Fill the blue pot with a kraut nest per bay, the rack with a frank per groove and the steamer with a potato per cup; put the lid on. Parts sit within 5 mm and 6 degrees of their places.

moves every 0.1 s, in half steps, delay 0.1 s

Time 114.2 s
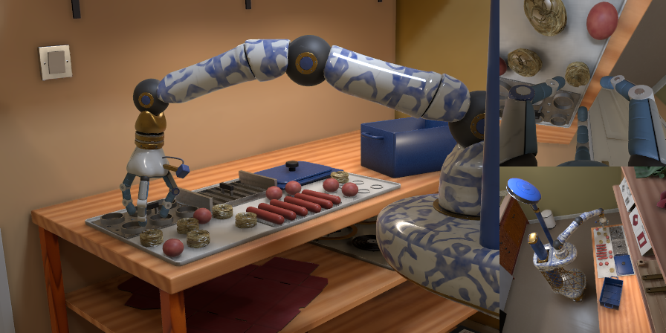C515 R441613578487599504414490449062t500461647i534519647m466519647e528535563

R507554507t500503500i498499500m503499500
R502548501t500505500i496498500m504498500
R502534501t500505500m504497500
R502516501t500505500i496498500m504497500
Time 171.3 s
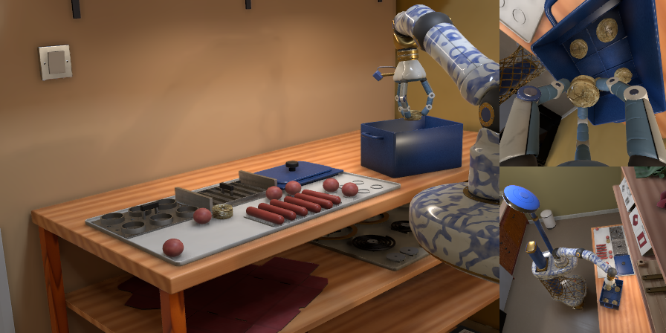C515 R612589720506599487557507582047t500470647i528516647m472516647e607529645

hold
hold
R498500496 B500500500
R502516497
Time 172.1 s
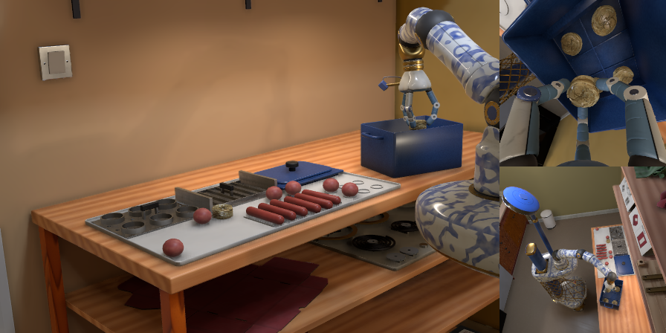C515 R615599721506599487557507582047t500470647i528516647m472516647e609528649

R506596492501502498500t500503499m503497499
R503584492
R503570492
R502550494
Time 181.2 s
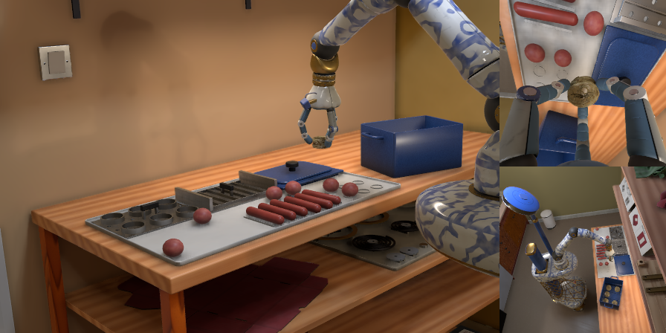C515 R544596678496599509458490590047t500470646i528516647m472516647e587502610

R578478569
R578480569501502498500
R578484569
R579488568503500500500e522512535
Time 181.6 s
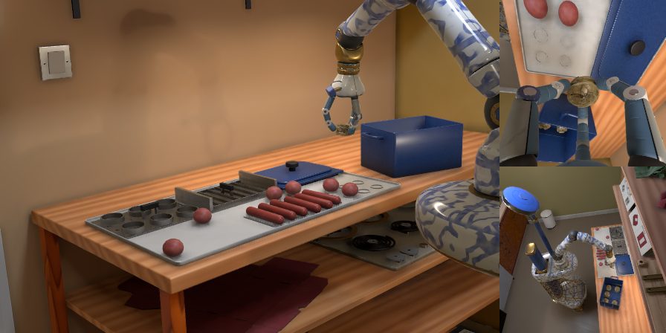C515 R561591694495599510458489590047t500470646i528516647m472516647e594501617

R579490568e522516535
R580492571
R578496569
R578498569502500501500
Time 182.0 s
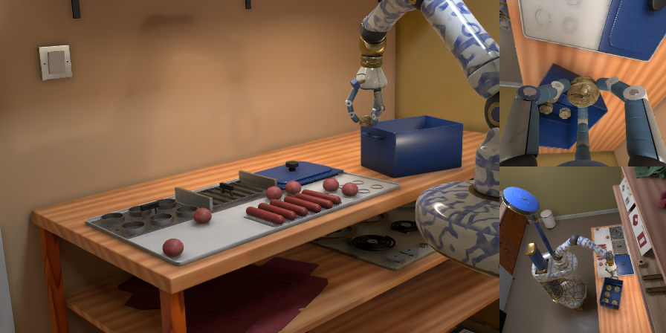C515 R579589709495599511458488590047t500470646i528516647m472516647e600505626

R580498571
R578498569
R575498567503500500500
R570498561
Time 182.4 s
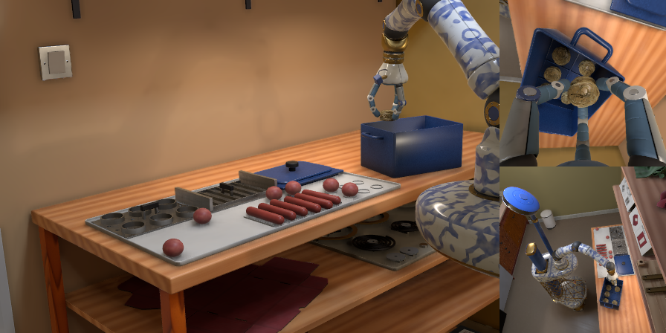C515 R596589725494599511458488590047t500470646i528516647m472516647e608513638

R554498545i496498499
R535500530
R517500514
hold
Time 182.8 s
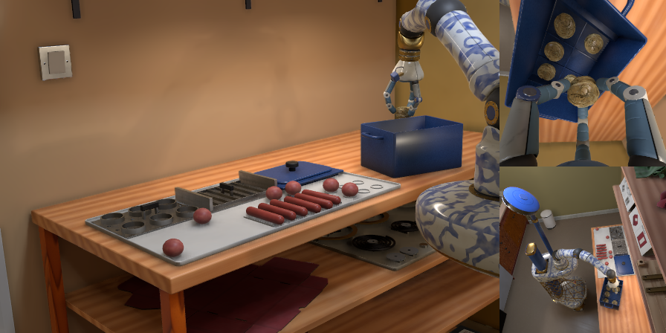C515 R609588735495599512458487590047t500470646i528516647m472516647e615522646

R500498500502500501500
hold
hold
R496518502
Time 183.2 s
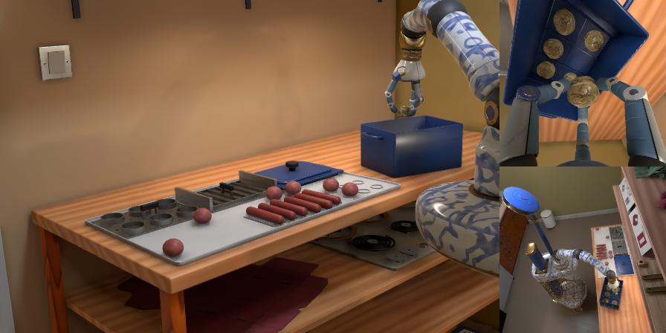C515 R609588736494599513458486590047t500470646i528516647m472516647e615522647

R495538504
R495562507
R497580508
R498592506
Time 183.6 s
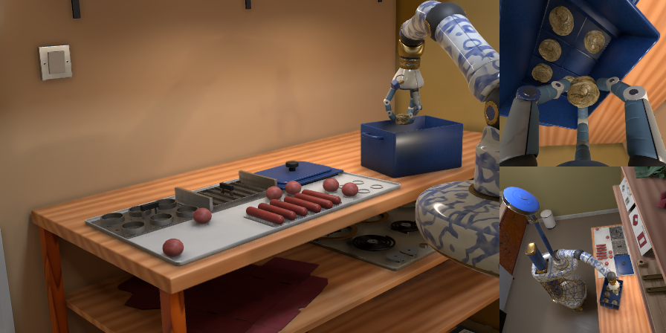C515 R608596736494599513458486590047t500470646i528516647m472516647e614525648

R497594505
R497584505
R498570506
R499550504
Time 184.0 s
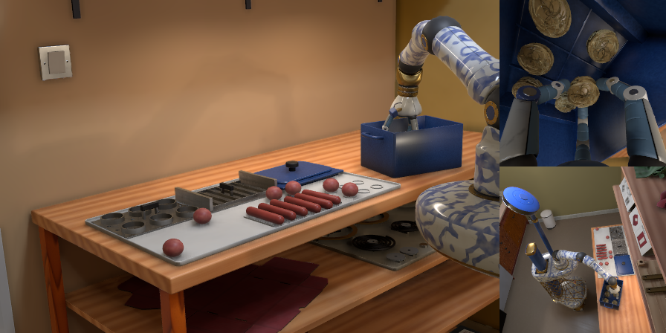C515 R608617738494599512458486590047t500470646i528516647m472516647e614533652

R499530502t500502500i497498499m502498499
R498514499t500501500i499499500m501499500
Rt500499500i501500500m499500500
R500498500i501501500m499501500
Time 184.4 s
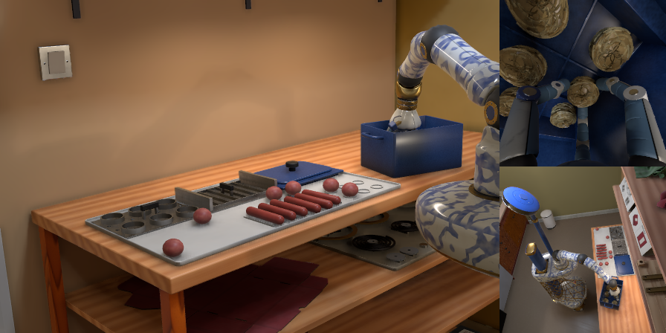C515 R608624739494599513458486590047t500469647i528516647m472516647e613537654

Rt500498500i502501500m498501500
Rt500498500i502502500m498502500
Rt500496500i503502500m498502500
Rm499501500
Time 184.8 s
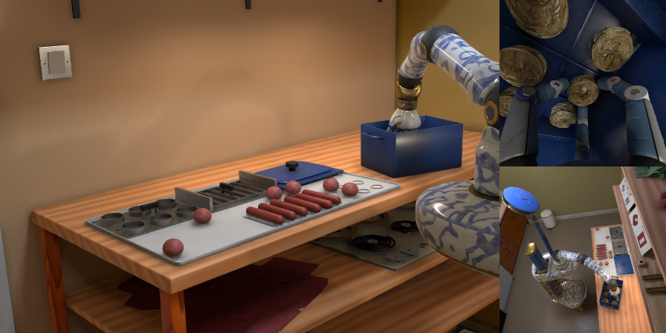C515 R607624739494599513458486590052t500467647i530517647m470517647e613537654

Ri501500500
hold
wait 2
R500480500
R500456500
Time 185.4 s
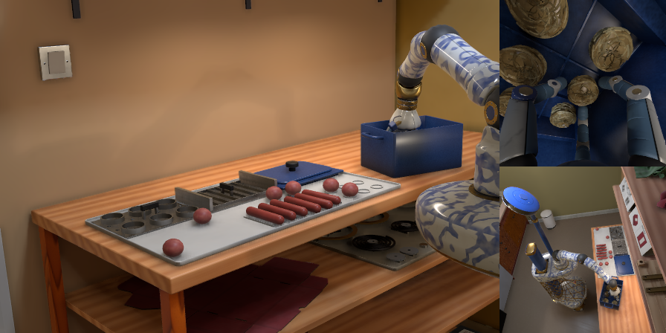C515 R607624739494599513458486590056t500464647i532518647m469518647e613537654

R501430496
R503408492
R502398490500502500500e496454478
R493398485500506500500t500503500i496498500m503498500
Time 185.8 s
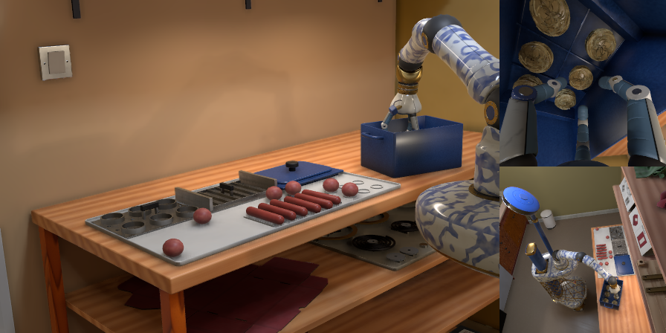C515 R608610738494599513458486590056t500464647i532518647m469518647e614530651

R464418475497514500500t500509500i494497500m508495500
R433446463495524504500t500508500m505497500
R414474459495532504500t500506500i494497500m505497500
R405494458497536505500t500501499i497499499m502499499
